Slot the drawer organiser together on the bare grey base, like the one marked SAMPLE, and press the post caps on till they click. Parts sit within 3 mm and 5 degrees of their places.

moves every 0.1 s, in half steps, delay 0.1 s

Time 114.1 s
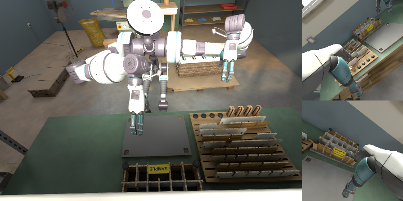C545 R480637355501600500486500401119t521486652i530630654m506630655e385620432 L594629429500600500514500599119t521514652i530370654m506370654e660646520

hold
E490497
E465491
E436484
E417479
E420480
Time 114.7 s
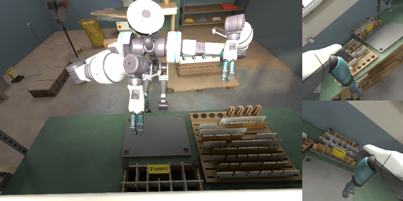C545 R480637355501600500486500401119t521486652i530630654m506630655e385620432 L594629429500600500514500599119t521514652i530370654m506370654e660646520

E444486
hold
hold
hold
hold
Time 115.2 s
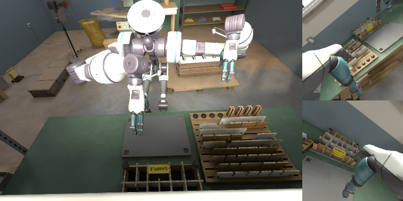C545 R480637355501600500486500401119t521486652i530630654m506630655e385620432 L594629429500600500514500599119t521514652i530370654m506370654e660646520

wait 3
R500502500
L500502500
Re498496502 Le500496508
Re498492504 Le500490510
Re498490504 Le500488512
R500504500e498490504 Le500490514
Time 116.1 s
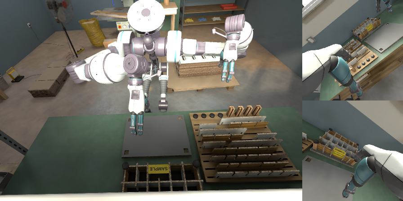C545 R480637355501600500486500401119t521486652i530630654m506630655e385618433 L594629429500600501514499599119t521514652i530370654m506370654e660644522

Re498488504 Le500488516
Re498486506 Le500484516
Re496486506 Le500482518
Re496486506 Le500484518
R500504500e498488506 L500502500e498486518
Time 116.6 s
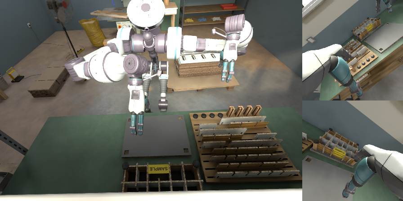C545 R480637355501600500486500401119t521486652i530630654m506630655e385615434 L594629429500600501514499599119t521514652i530370654m506370654e660641525

Re496482506 Le497480520
R500502500e496482506 Le497478522
Re496482506 Le497478522
Re496482506 Le497478520
Re498484506 L500502500e498480518
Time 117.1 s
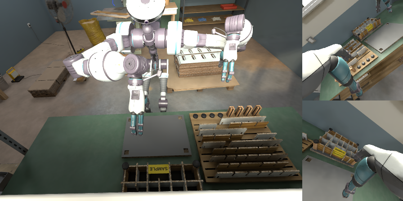C545 R480638355501600500486500401119t521486652i530630654m506630655e384610436 L594630429500600501514499599119t521514652i530370654m506370654e660635530

Re498482506 Le498480518
Re498480506 Le498478518
Re498482506 Le498480518
R500502502e498482506 L502500500e498478518
Re498482506 Le498478516
